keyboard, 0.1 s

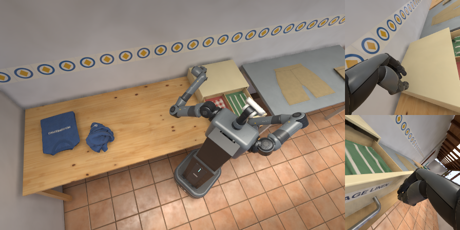R 854 1488 780, 23 94 24, 65 -33 68, 0, tips 16 40 123, 24 51 124, 6 50 124, -13 52 121. L 366 1288 1140, 10 98 16, -52 19 -83, 17, tips 17 -30 123, 25 -64 125, 6 -64 124, -14 -64 121. Base. Camera 2379, 7 87 49, 100 -8 0

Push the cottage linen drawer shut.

L> x1
